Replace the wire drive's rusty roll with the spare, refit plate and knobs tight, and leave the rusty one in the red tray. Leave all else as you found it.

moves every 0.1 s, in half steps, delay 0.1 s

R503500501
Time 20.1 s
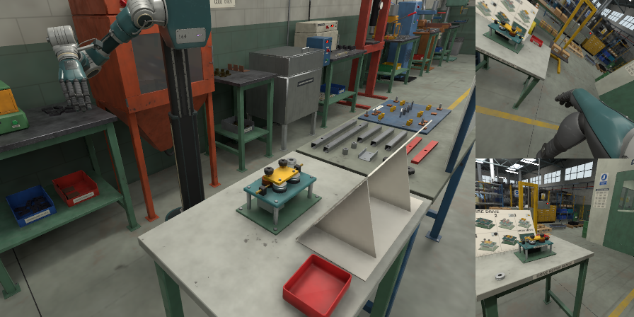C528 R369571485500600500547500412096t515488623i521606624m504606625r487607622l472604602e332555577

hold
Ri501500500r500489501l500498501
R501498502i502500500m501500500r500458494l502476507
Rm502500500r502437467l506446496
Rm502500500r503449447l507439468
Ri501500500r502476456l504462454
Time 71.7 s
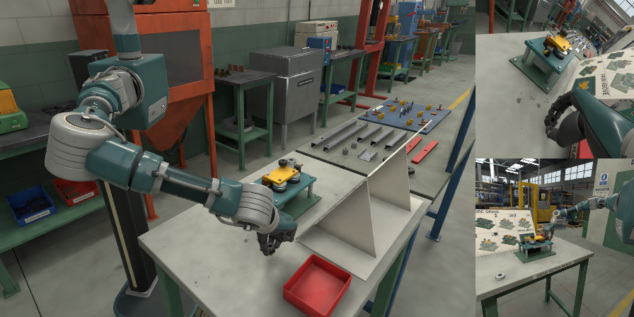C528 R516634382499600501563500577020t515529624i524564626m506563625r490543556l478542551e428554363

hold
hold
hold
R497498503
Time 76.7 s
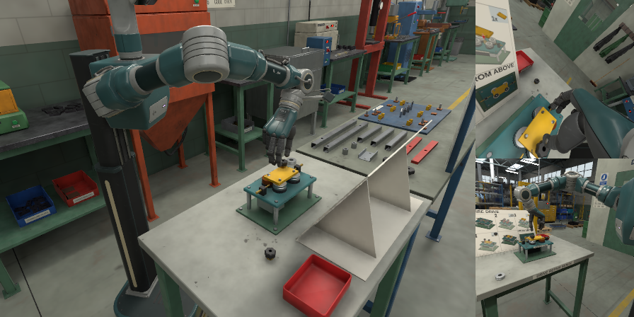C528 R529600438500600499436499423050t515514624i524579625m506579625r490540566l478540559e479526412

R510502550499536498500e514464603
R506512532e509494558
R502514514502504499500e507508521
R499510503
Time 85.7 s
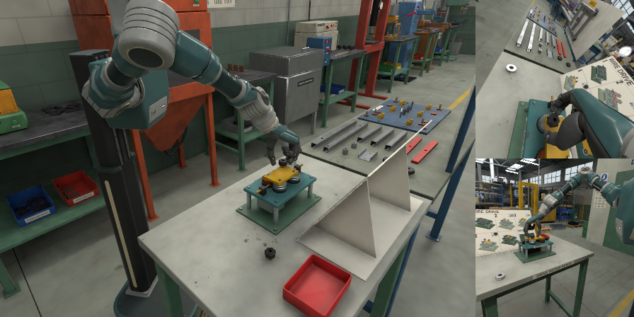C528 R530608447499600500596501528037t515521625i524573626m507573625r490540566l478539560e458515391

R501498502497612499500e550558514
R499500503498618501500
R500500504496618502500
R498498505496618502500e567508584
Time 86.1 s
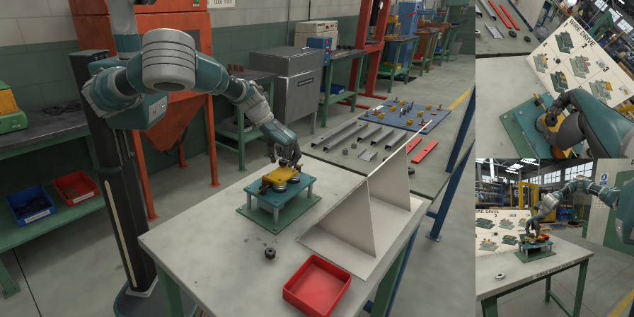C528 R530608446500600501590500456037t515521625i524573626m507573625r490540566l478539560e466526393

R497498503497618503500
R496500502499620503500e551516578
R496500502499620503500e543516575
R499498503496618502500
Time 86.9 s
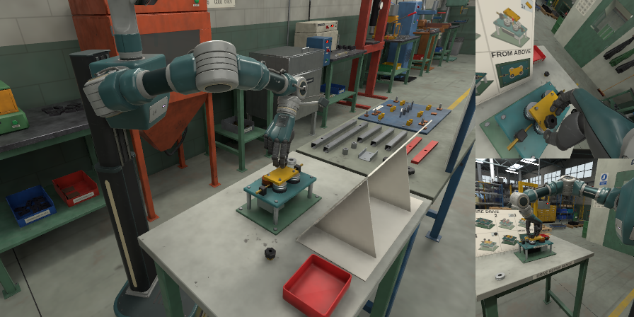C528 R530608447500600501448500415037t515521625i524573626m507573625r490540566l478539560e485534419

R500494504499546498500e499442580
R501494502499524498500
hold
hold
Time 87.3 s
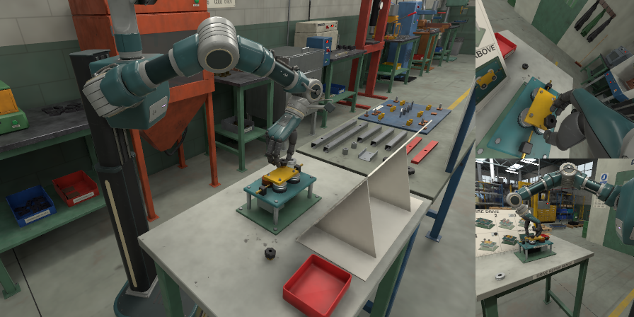C528 R530607447500600500421500438037t515521625i524573626m507573625r490540566l478539560e485523433

hold
hold
R498500505500498500500t500503500i500497500m500497500
Rt500506500i500494500m500495500
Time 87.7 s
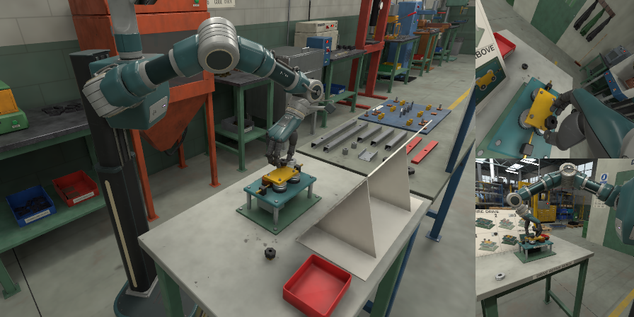C528 R530608447500600500421500438037t515521625i524573626m507573625r490540566l479539560e485523432

R497500503500496500500t500506500m500495500
R497498503500494500500t500506500i500494500m500494500
R496498502500488500500t500501500i500494500m500494500e501506493
R496498502500478500500i500494500m500494500e500508485
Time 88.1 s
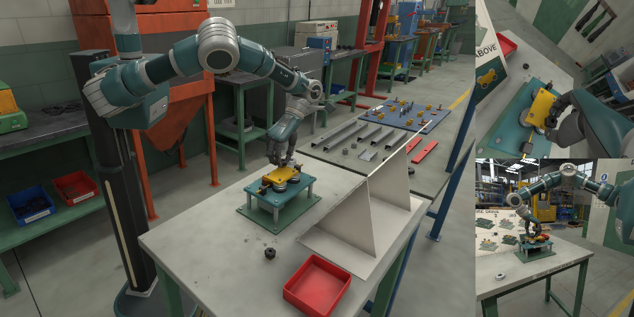C528 R531608447500600500423500436026t515526625i524566626m507567626r490540566l478539560e485523432

R496500502500442500500i500499500m500494500e497512464
R496500502502406499500m500494499e491512442
R497500503502386499500t500507499i499495499m500499499e485508432
R499498503502384499500t500514497i499491498m500498498r500500498l500500498e479512424
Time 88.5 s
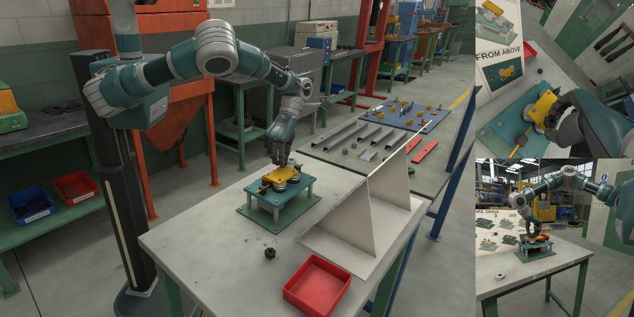C528 R530608447499600500453500412023t516525625i524564626m507561626r490540566l479539560e483524425

R502498504501382497500t501519494i498488496m499496497r500500497l501500497e473510422
R502498504503382497500i498487495m499494497
R500498504503382497500r500500497l501501497e454482429
R500498504501384497500i498486496r500500497
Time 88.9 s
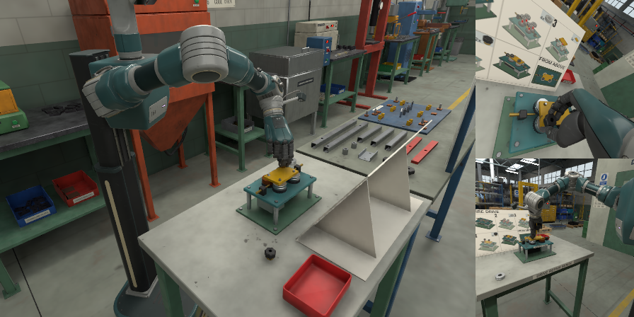C528 R530608446499600500533501406019t514529624i524564626m506560624r490540564l479539557e478525409

R499496507502382499500t503516496l500500498e441496419
R497496508502382499500t503515496r500500497l500500498
R497496508504384498500e433510421
R495496509504388498500i497485495m500493497r500501497l500501498
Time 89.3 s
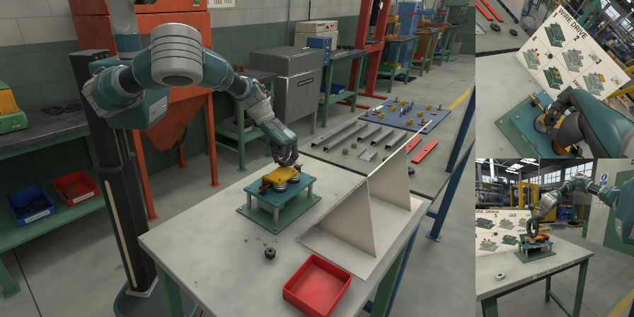C528 R531608446499600500592501461018t514530624i525565626m505561625r490540561l479540555e466524393

R494496511504406498500e454506457
R493498510502426499500t504514496r500501498l500501498e471502476
R493496510502436499500
R493496510503440501500e486522480
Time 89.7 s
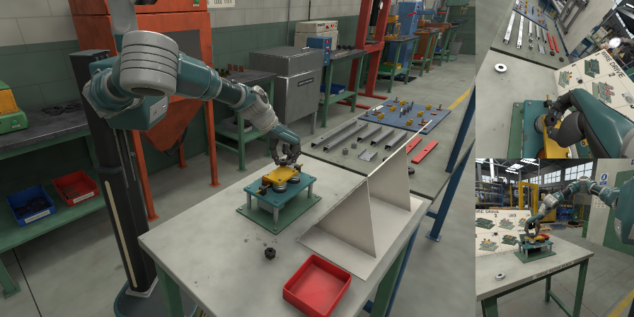C528 R531608446500600499596500527019t513530624i524565626m505562625r490541558l478541553e456525384

R493496510503440501500t506514496m501492497r500501499l500501499e491554471
R493496508503440501500e493582466
R493496508503438501500e497594470
R493496508503434501500t508515496r499501499e509596485
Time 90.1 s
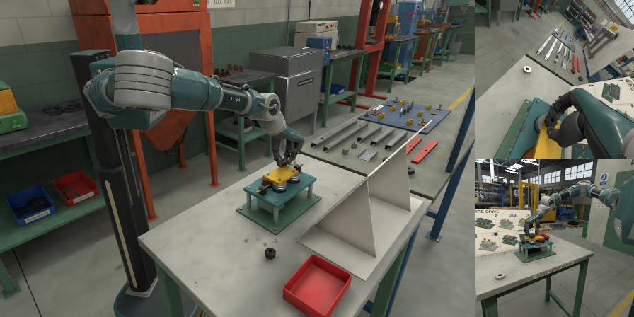C528 R531608446501600499576500565019t512529624i524564626m506562625r490542557l478542551e454534379

R493496508503422501500e522596501
R492496506502408504500e538574520
R491496504502396504500e556552541
R491496504502386504500e571532560
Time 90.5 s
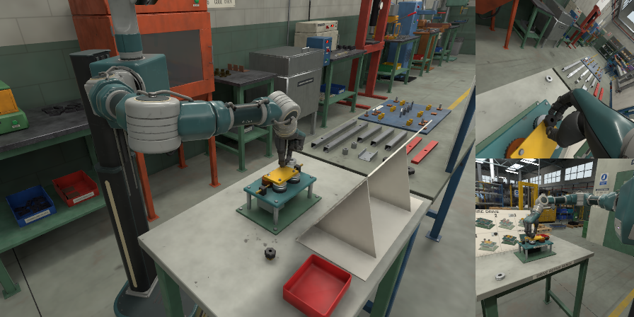C528 R532608447501600499532500595019t514529624i524564626m506561625r490543556l478542551e458551378

R491496504502382504500e580524578
R490496502502380504500e580514589
R490496502502382504500e577506597
R491496500499382503500e570496600
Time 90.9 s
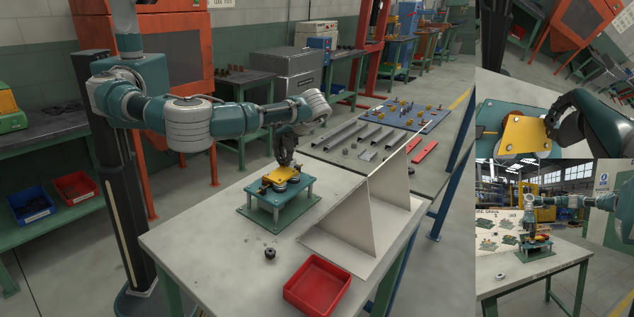C528 R531608447502600500453501588019t515528624i524564626m506560625r490543556l478542551e472556391

R493496499499380503500e557488597
R493498499499380503500
R494498496499382503500t505517495m500495498
R496498495498384501500e525442564
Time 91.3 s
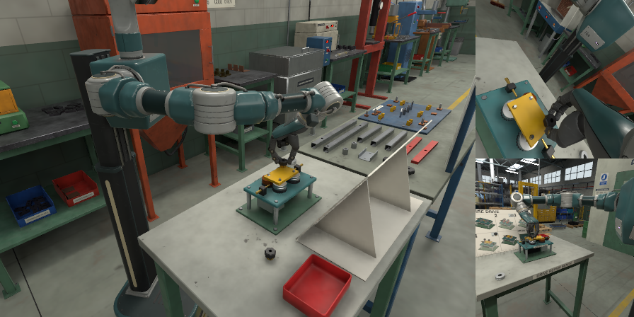C528 R531608448501600501403501524019t516528625i524563626m506560625r490543556l478542551e483554409

R498496495496404502500
R498496495496430502500
R500498496498460501500e504488514
hold
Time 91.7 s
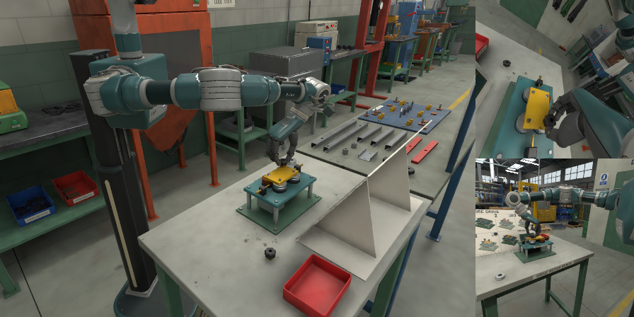C528 R530608448500600501409500458019t516528625i524563626m506559625r490543556l478542551e486546417

R500496496498498501500
hold
R498500501500500500500
hold
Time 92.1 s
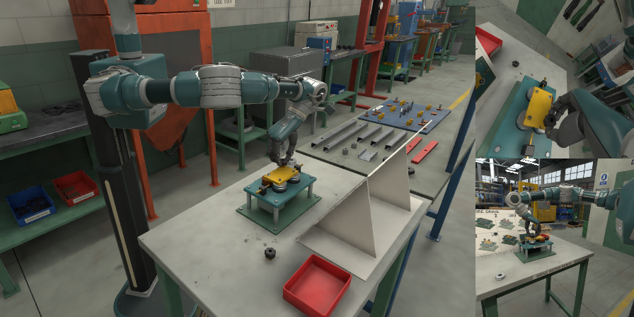C528 R530608448500600501413500450019t516528624i524563626m506560625r490543556l478542551e486545417

hold
hold
R499500503500500500500
hold
hold
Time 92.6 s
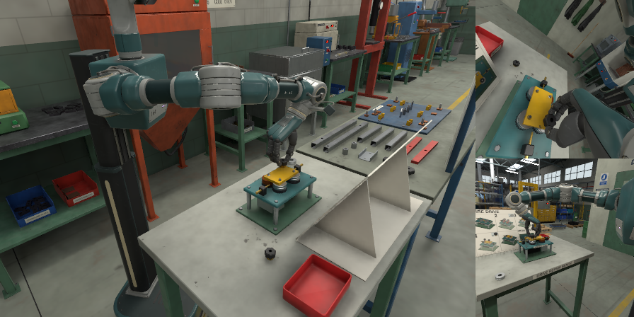C528 R530608448500600502414501449019t516528624i524564626m506559625r490543556l478542551e486545417

hold
hold
R500498500496506502500t501509498i499492498m500498500
R501496497496508500500t500501500i500499500m500499500
R501498497496510500500t500499500i500501500m500501500
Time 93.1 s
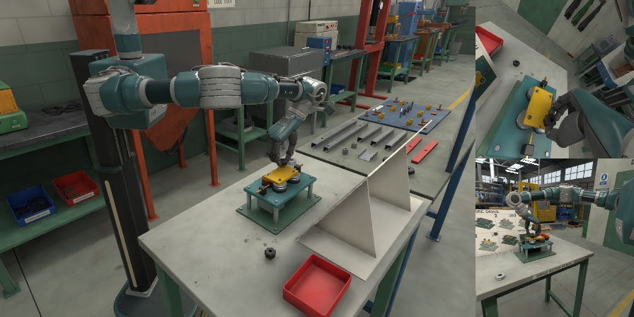C528 R530608448500600502413501450019t516528624i524564626m506560625r490543556l478542551e486545417

R501498497496518502500t501498500i500501500m500501499
R499498498498554501500i500502499m500502499
R499498498498594501500t501498500i500502500m500502500e497518484
R497498499498616501500t500493500i499508500m500510500r500499502l500499501
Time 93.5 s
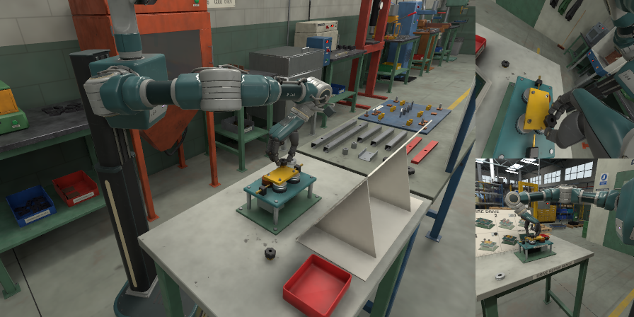C528 R531608447501600501404501473024t516526625i524566626m506563625r490543556l478542551e486546417

R498498501499622503500t499494500i499507500m500511500r500498506l501498505e479514450
R497498503499622503500t499497500i500504500m500510500r500499505l500498503
R497496503499620503500i500501499m500503500r500499503l501498505e458502422
R495496504499620503500m500499500r500500502l500500503
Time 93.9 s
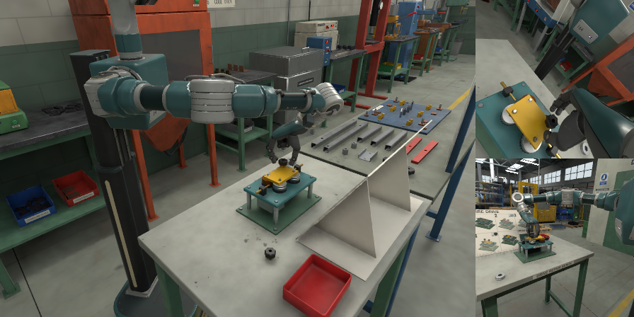C528 R531608447501600500415501553039t515520625i524573626m506575625r490541561l478540555e482549406

R497496503501620502500r500500502e435492411
R497498503501622502500r500500502l500500502
R497498503501620502500r500500502e423476423
R497498503501616502500r500500502
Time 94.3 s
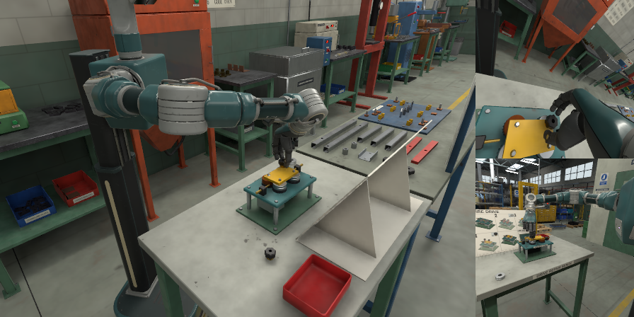C528 R531608447500600499483501598037t515521625i524573625m506573625r490541563l478540558e469547388

R497498503501612502500r500500502l501500501e442448460
R498498505501598502500
R498498505500580500500
R498500505500570500500r500499501e489420520
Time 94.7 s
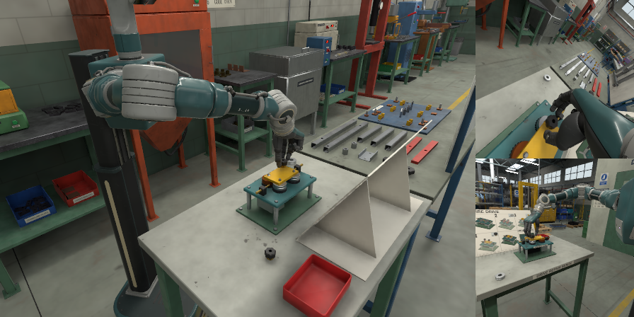C528 R530607447500600500553501585037t515521625i524573625m506573625r490541565l479539559e457537380

R498500505500564500500e500400544
R498500505500554500500e510392566
R497498503501546502500e511410568
R498498501501542502500e508446547
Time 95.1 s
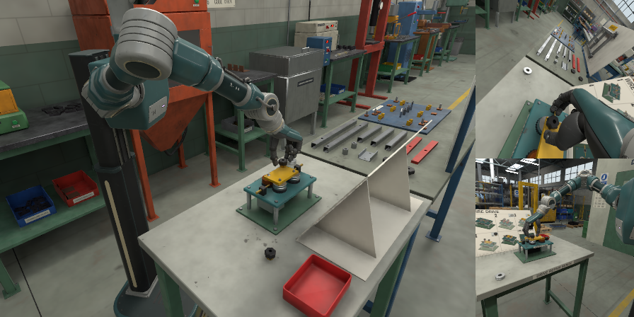C528 R530608447500600500583500556037t515521625i524573625m506573625r490540566l479540559e457518388

R496500500499540503500e504484518
R496502502498540501500e503512492
R499502503498556501500e508542474
R499500503498580501500e520558476
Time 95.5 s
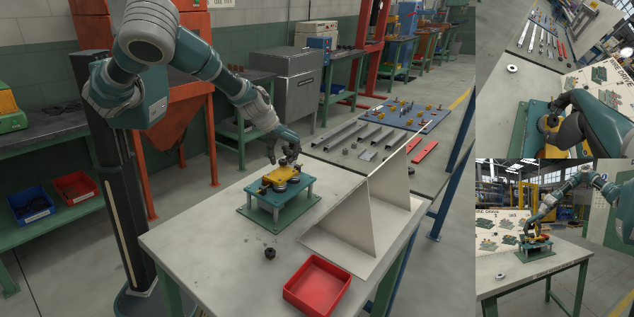C528 R530608447499600500595501530037t515521625i524573625m506573625r490540566l479540559e457511393

R501498502497602499500e538568492
R501498502497614499500e555552523
R499500503498618501500
R500500504498618501500e567508579
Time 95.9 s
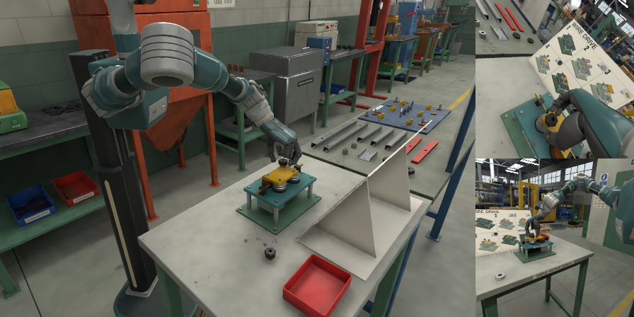C528 R530607447500600501592500460037t515521625i524573625m506573625r490540566l479540559e464523392

R499500503496618502500
R497500503497618503500e557514582
R496500502499618503500
R497500503499620503500
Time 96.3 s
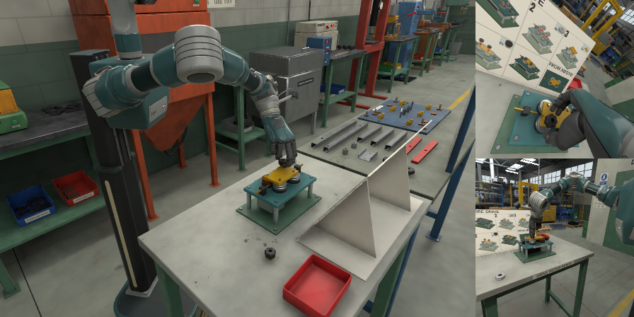C528 R531607447500600500532500405037t515521625i524573625m506573625r490540566l479540559e477525407

R497502503497620503500e536532560
R499500503499618503500e529526555
R497498503498608501500e519510546
R495500504499586503500e510472566
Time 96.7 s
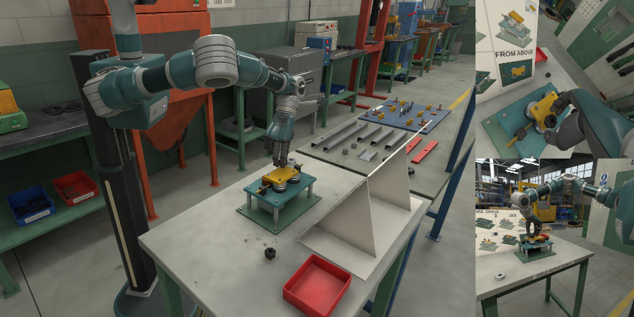C528 R531608447500600500451500413037t515521625i524573625m506573625r490540566l479540559e484531419

R497498503498564501500e502444587
R502494504499536498500e499458566
R499496503500514500500
hold
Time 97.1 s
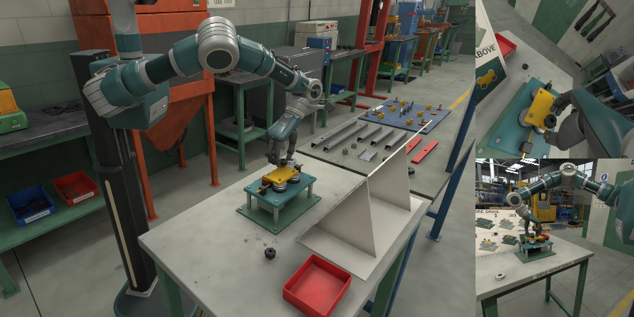C528 R530607447500600500422500438037t515521625i524573625m506573625r490540566l479540559e485523432

hold
hold
hold
R499500503t500506500i500496500m500495500
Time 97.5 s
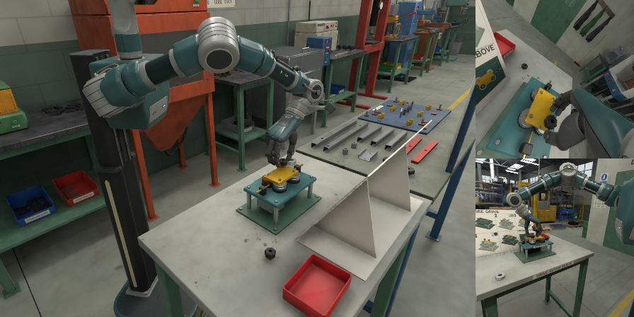C528 R530607447499600500421499438037t515521625i524573625m506573625r490540566l479540559e485523433

R501500502499498498500
R498500501500496500500t500506500i500496500m500495500e501508493
R496498502500494500500t500505500i500496500m500495500e502508490
R496498502500490500500t500500499i500496500m500495500e502508490
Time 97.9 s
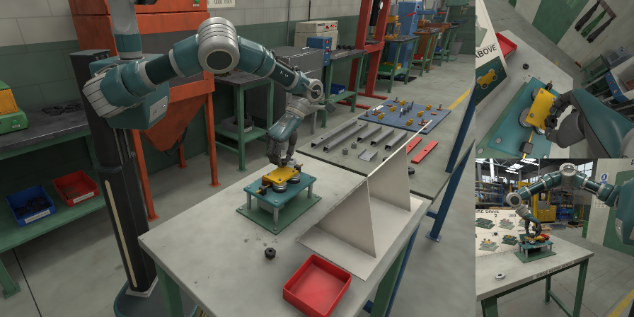C528 R531608447500600500423500437028t515526625i524569625m506568625r490540566l479540559e485524432

R496500502500478500500t500500499i500496500m500495500e499506489
R496500502500442500500i500496500m500495500e496510467
R496498502502406499500i500496500m500495500e489506448
R499498503502386499500t499500500i500496500m500501500e484504435
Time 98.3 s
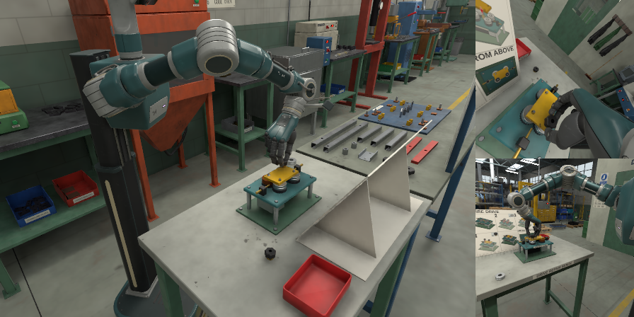C528 R530608447499600500444500417023t516525624i524564625m506562625r490540566l479540559e484524428

R499498503501382497500t500504499i500499499m500499499e479510426
R502500504501382497500t500511498i499496498m500497498r500501498l500500498
R502500504503384497500t501517496i499492497m500492497r500500497
R500498504501382497500l501500497
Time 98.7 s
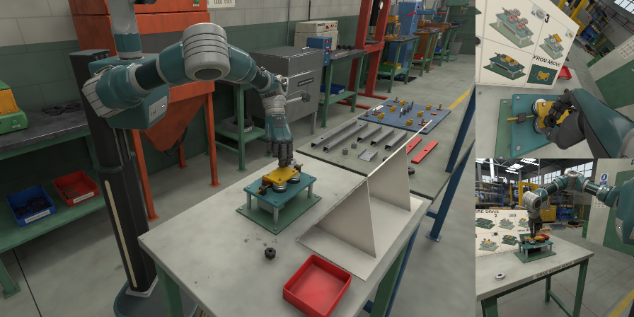C528 R530608446499600500523500403021t515527624i524565625m506561625r490540565l479540558e480525414

R498498505502382499500i499490498m500491497r500500497e446486421
R499498507502382499500r500500497l501501498
R497498508504384498500i498489497l500500498
R497498508504384498500r500500497l500500498e432534408
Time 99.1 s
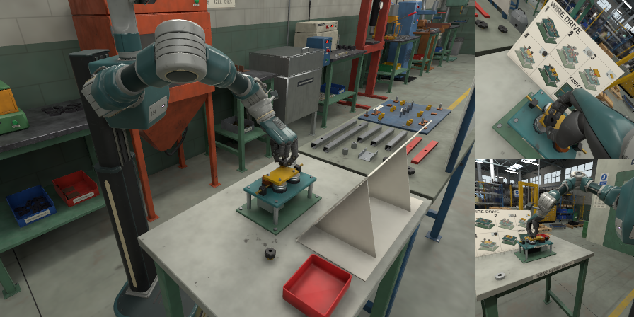C528 R531607446499600500587500451020t514529624i524565626m506562625r490540562l479540555e469522398

R495498509504388498500
R495498509504404498500t503513497m499490496r500501497l500501498
R493498510502422499500
R493498510502432499500
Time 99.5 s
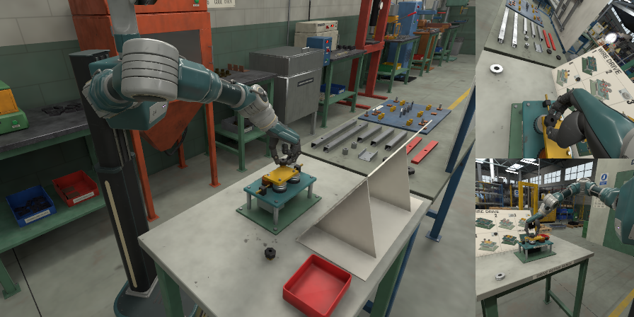C528 R531608446500600500598500522020t513529624i524565626m506562626r490540559l478540553e457528383

R493498508503434501500t505513496m500490495r500501498l500501498
R494498507503436501500e492546477
R494498507503438501500e497578473
R494496505503438501500i498491497r500501499e500594476
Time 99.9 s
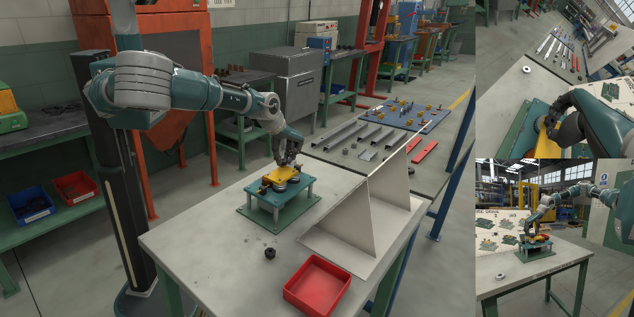C528 R531608446500600499577500564020t513528624i524564625m506561625r490541557l478542551e454532379

R494496505503428501500e510602489
R494496505501414502500e527606507
R493498503502402504500
R493498503502392504500
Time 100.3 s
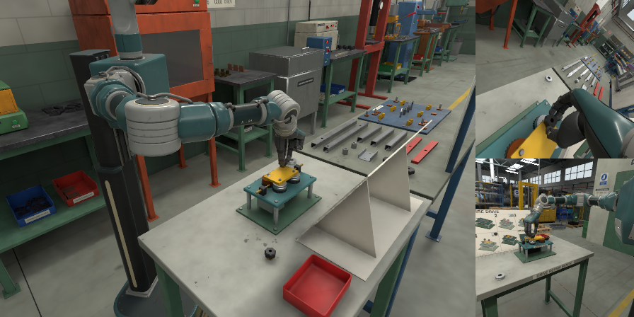C528 R532608447501600499533501594020t515528624i523565625m506561625r490542556l478542551e456551377

R491496504503386503500
R493496503503382503500e582512584
R492498501502380504500e582492594
R492496501499380503500e573488598
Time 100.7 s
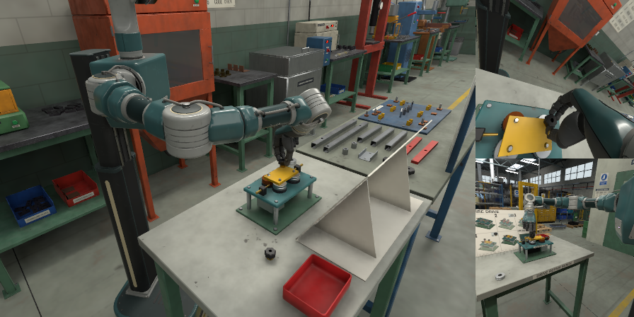C528 R531608447501600500455500589020t515528624i523565625m506561625r490542556l478542551e470558389

R493496499499382503500e564490598
R495498498499382503500
R495498498499382503500
R497498497498382501500
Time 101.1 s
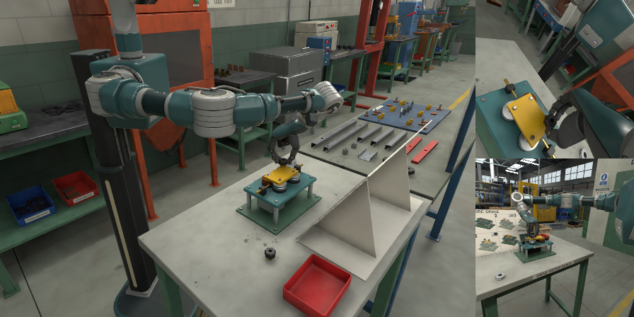C528 R531608448501600501404501527020t515528624i523564625m506561625r490542556l478542551e482556407

R497498497498390501500e519428555
R498496496498412501500
R498496496499440503500t502515496m500493497r499501500
R500498496499470503500
